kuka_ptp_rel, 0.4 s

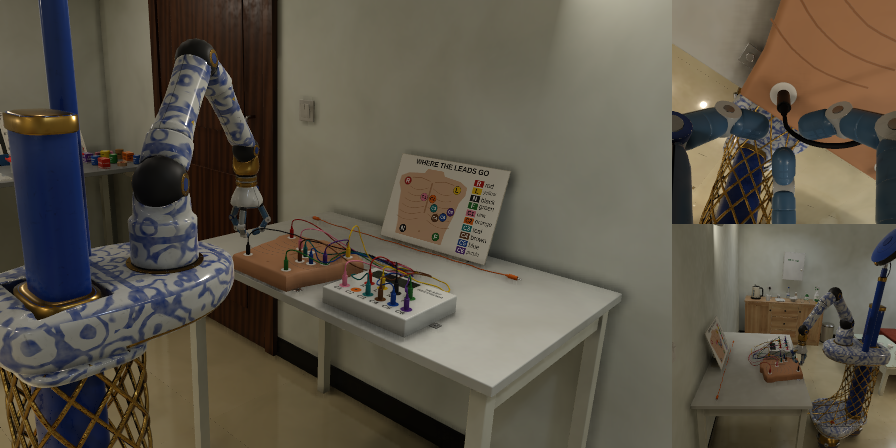R joints -39 38 -11 106 11 36 104, 456 228 105, 1 0 -100, 12 -99 0, 24, tips 0 -21 132, 17 10 132, -17 10 132. Torso joints 592. Base. Camera -544 -1069 614, 70 66 -28, 69 -72 3

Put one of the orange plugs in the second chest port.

PTP_REL {A1 -0.92, A2 -4.10, A3 -1.18, A4 -0.38, A5 -1.02, A6 4.49, A7 0.78}
GRIP(23.8)
